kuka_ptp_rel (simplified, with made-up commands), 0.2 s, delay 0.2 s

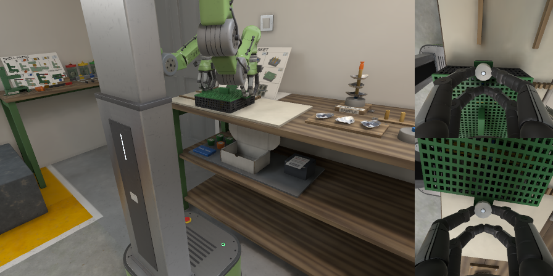R joints -22 2 34 80 114 155 124, 476 -38 886, 0 0 -100, 98 21 0, 21, tips 18 -20 146, 18 18 145, -18 5 141, -18 -5 141. L joints 5 -14 53 76 63 -151 -119, 465 227 889, 0 0 -100, 100 4 0, 21, tips 19 17 146, 18 -20 146, -18 -5 141, -18 5 141. Torso joints 736. Base. Camera -502 -716 1180, 65 65 -40, 69 -72 -6

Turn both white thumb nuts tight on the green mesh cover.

R: GRIP(6.8)
R: SET_index({index_x 0.0, index_y -1.0, index_z 0.0})
L: GRIP(6.0)
